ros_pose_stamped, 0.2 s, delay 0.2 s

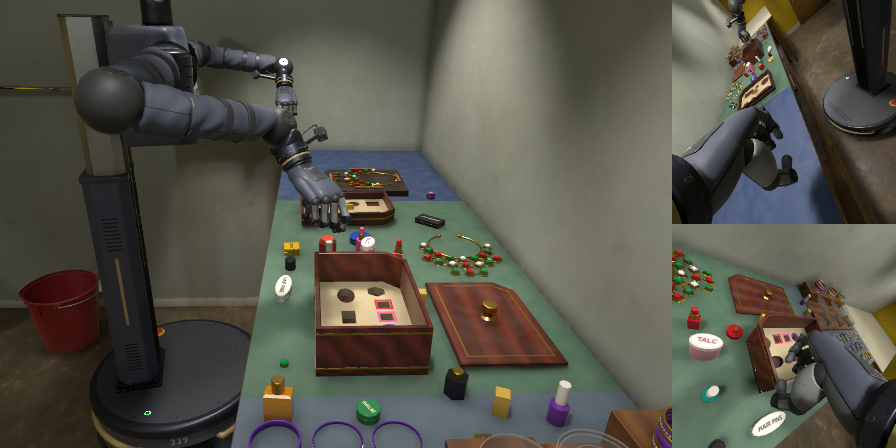R 353 -489 908, 3 -3 -100, 57 -82 4, 16, tips 17 25 106, 17 69 108, 7 44 75, -10 40 66, -22 39 59. L 406 393 938, -1 -5 -100, 10 99 -5, 16, tips 17 -25 106, 17 -69 107, 6 -43 74, -10 -40 66, -22 -39 60. Base. Camera 144 -1320 1290, 24 89 -39, 97 -26 2
right_pose: {position: {x: 0.3533, y: -0.4894, z: 0.9084}, orientation: {x: 0.954, y: 0.297, z: 0.008, w: 0.020}}
right_gripper: {position: 0.0163}
right_thumb: {thumb_x: 0.0169, thumb_y: 0.0248, thumb_z: 0.1061}
right_index: {index_x: 0.0170, index_y: 0.0687, index_z: 0.1079}
right_middle: {middle_x: 0.0066, middle_y: 0.0436, middle_z: 0.0745}
right_ring: {ring_x: -0.0096, ring_y: 0.0405, ring_z: 0.0655}
right_little: {little_x: -0.0215, little_y: 0.0392, little_z: 0.0592}
left_pose: {position: {x: 0.4063, y: 0.3930, z: 0.9377}, orientation: {x: -0.050, y: -0.998, z: 0.025, w: 0.003}}
left_gripper: {position: 0.0160}
left_thumb: {thumb_x: 0.0173, thumb_y: -0.0250, thumb_z: 0.1061}
left_index: {index_x: 0.0171, index_y: -0.0686, index_z: 0.1074}
left_middle: {middle_x: 0.0062, middle_y: -0.0435, middle_z: 0.0745}
left_ring: {ring_x: -0.0103, ring_y: -0.0405, ring_z: 0.0661}
left_little: {little_x: -0.0216, little_y: -0.0387, little_z: 0.0596}
base: {forward: 0.0000, left: 0.0000, turn_left: 0.000}

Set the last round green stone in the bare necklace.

right_pose: {position: {x: 0.2940, y: -0.5930, z: 0.8948}, orientation: {x: 0.987, y: 0.161, z: 0.005, w: 0.023}}
right_gripper: {position: 0.0161}
right_thumb: {thumb_x: 0.0169, thumb_y: 0.0246, thumb_z: 0.1061}
right_index: {index_x: 0.0169, index_y: 0.0689, index_z: 0.1079}
right_middle: {middle_x: 0.0066, middle_y: 0.0437, middle_z: 0.0746}
right_ring: {ring_x: -0.0096, ring_y: 0.0406, ring_z: 0.0655}
right_little: {little_x: -0.0210, little_y: 0.0395, little_z: 0.0584}
left_pose: {position: {x: 0.4061, y: 0.3929, z: 0.9379}, orientation: {x: -0.051, y: -0.998, z: 0.025, w: 0.002}}
left_gripper: {position: 0.0161}
left_thumb: {thumb_x: 0.0173, thumb_y: -0.0248, thumb_z: 0.1062}
left_index: {index_x: 0.0170, index_y: -0.0684, index_z: 0.1074}
left_middle: {middle_x: 0.0061, middle_y: -0.0435, middle_z: 0.0741}
left_little: {little_x: -0.0213, little_y: -0.0387, little_z: 0.0597}
